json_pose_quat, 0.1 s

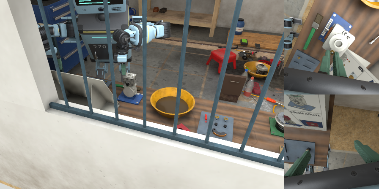R 495 -284 167, -1 -1 -100, 0 -100 1, 110. L 576 158 178, 1 0 -100, 100 0 1, 9. Base. Camera 1686 266 846, -80 0 -60, 0 100 -1
{"right": {"position": [0.495, -0.284, 0.167], "rotation": [0.003, 1.000, 0.000, -0.007], "gripper": 0.110}, "left": {"position": [0.576, 0.158, 0.178], "rotation": [0.000, 0.708, 0.706, 0.004], "gripper": 0.009}, "base": [0.000, 0.000, 0.000]}

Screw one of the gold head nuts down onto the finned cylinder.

{"left": {"position": [0.573, 0.159, 0.178], "rotation": [0.001, 0.865, 0.502, 0.003], "gripper": 0.000}}
